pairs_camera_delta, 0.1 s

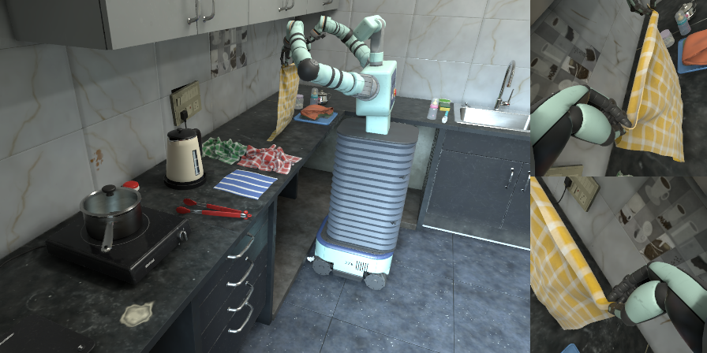R 216 -671 2159, -4 89 45, -99 -9 9, 0, tips 10 36 102, 18 46 105, 4 49 104. L 105 -561 1933, -3 89 45, 40 43 -81, 0, tips 8 -41 101, 19 -39 102, 3 -49 105. Base. Camera 1597, 2 -89 -45

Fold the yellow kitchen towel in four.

R: position x=-1 y=-16 z=-8 rotation rx=-0.1 ry=+0.0 rz=-0.1 thumb thumb_x=+6 thumb_y=+24 thumb_z=-13 index index_x=-2 index_y=-17 index_z=-9 middle middle_x=+0 middle_y=-8 middle_z=-3 | L: position x=-1 y=-16 z=-8 rotation rx=+0.0 ry=-0.1 rz=+0.0 thumb thumb_x=+8 thumb_y=-21 thumb_z=-12 index index_x=-3 index_y=+8 index_z=-5 middle middle_x=+1 middle_y=+10 middle_z=-5 | base forward=+0 left=+0 turn_left=+0.0
